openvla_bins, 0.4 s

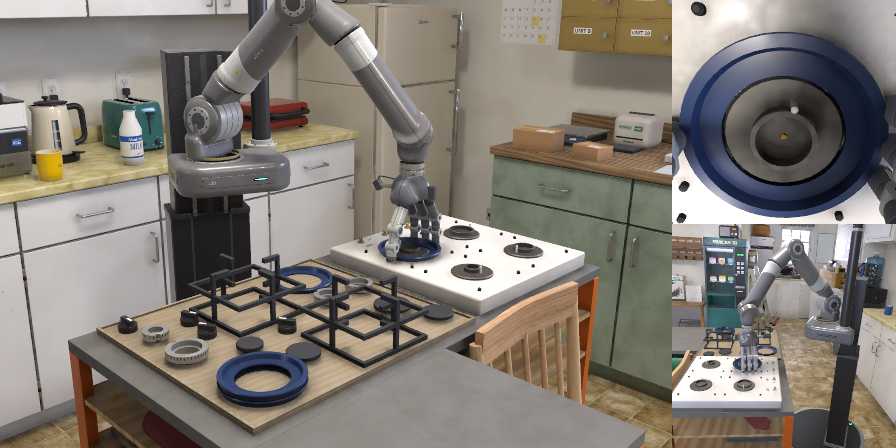R 180 47 1805, 0 96 29, 58 -24 78, 145, tips 0 -86 177, 30 78 179, 0 83 178, -30 80 178. Base. Camera 645, 0 -96 -30

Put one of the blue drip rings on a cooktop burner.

128 131 129 128 128 128 219 128 128 128 128 128 128 128 128 128 128 128 128 128 128 128
